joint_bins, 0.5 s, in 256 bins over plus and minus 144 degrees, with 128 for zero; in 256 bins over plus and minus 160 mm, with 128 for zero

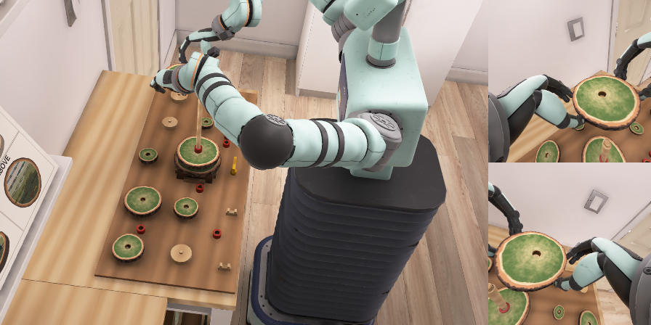R joints 114 59 -87 122 95 -91 149, 490 -71 293, 14 31 -94, 92 -39 1, 39, tips 12 13 105, 20 65 105, 5 65 105. L joints 114 64 -96 110 94 -41 92, 521 40 294, -8 -49 -87, -98 17 0, 39, tips 12 -13 104, 17 -65 105, 3 -65 105. Torso joints 241. Base. Camera 347 1019 1083, -2 -69 -72, -99 -8 10

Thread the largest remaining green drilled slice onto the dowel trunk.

128 127 128 128 128 128 129 111 129 129 128 128 127 128 128 128 128 128 129 128 129 127 128 128 77 129 127 128 128 128 128 128 128 128 128 128 128 128
